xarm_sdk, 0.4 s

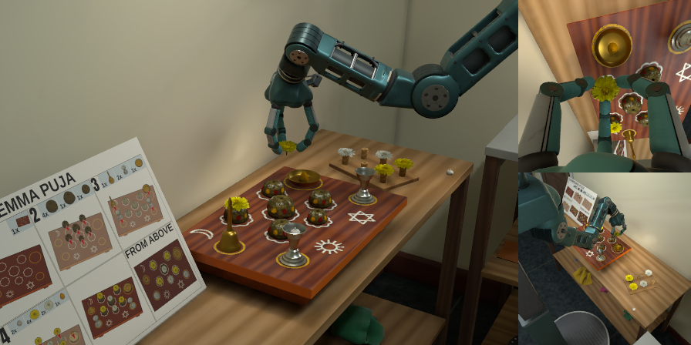R 560 171 165, 0 0 -100, -76 65 0, 38, tips 0 -26 153, 24 14 152, -24 14 153. Base. Camera -166 1531 763, 46 -79 -40, -86 -51 3
arm.set_servo_cartesian([560.4, 171.1, 164.7, -179.9, -0.1, -130.2])
arm.set_gripper_position(216)
arm.move_thumb(0.0, -25.7, 152.5)
arm.move_index(24.3, 14.0, 152.3)
arm.move_middle(-23.8, 13.7, 152.9)
base.move(0.0, 0.0, 0.0)

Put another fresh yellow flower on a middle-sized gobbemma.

arm.set_servo_cartesian([564.0, 222.4, 162.2, -180.0, 0.1, -130.2])
arm.set_gripper_position(130)
arm.move_thumb(0.0, -22.4, 151.4)
arm.move_index(20.2, 11.6, 150.9)
arm.move_middle(-20.3, 11.4, 151.8)
